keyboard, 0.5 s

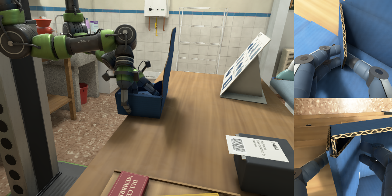R -52 313 707, 14 98 13, 18 -15 97, 43, tips 0 -25 143, 12 35 146, -12 35 147. L 48 320 873, 72 64 27, 33 3 -94, 0, tips 0 5 144, 12 -10 146, -12 -9 146. Base. Camera 1206, 1 37 93, 100 -3 0

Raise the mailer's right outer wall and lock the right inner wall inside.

R> a32 r17 w2 i2 e21 l8 x1 thumb 0 -1 0 index 0 -1 0 middle 0 -1 0
